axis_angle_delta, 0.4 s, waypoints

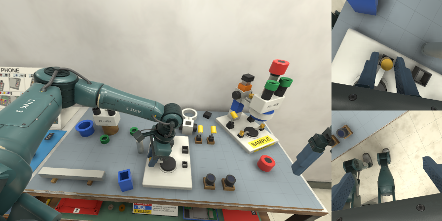R 358 -213 1063, 0 0 -100, 0 -100 0, 110. L 385 199 862, -18 30 -94, 84 55 1, 27. Base. Head 22 38. Camera 110 32 1331, 74 29 -61, 37 -93 0

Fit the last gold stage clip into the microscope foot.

right position: 0.0 0.0 0.0
left position: 1.8 -1.1 3.7; rotation: -0.09 -0.65 0.76 5.1; gripper: 3.8
base: 0.0 0.0 0.0
